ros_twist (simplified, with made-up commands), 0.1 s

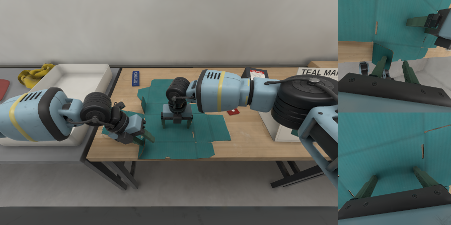R 528 -32 815, 0 0 -100, 0 -100 0, 100. L 419 86 875, 1 -50 -87, 1 -87 50, 45. Base. Head 0 50. Camera 186 0 1316, 64 0 -77, 0 -100 0

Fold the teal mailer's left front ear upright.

right_twist: {linear: {x: 0.093, y: -0.086, z: 0.098}, angular: {x: 0.04, y: 0.00, z: 0.00}}
right_gripper: {position: 0.096}
left_twist: {linear: {x: 0.052, y: 0.054, z: 0.084}, angular: {x: 0.31, y: -0.01, z: 0.01}}
left_gripper: {position: 0.058}
cmd_vel: {linear: {x: 0.000, y: 0.000}, angular: {z: 0.00}}
head: {pan: 0.00, tilt: 0.00}
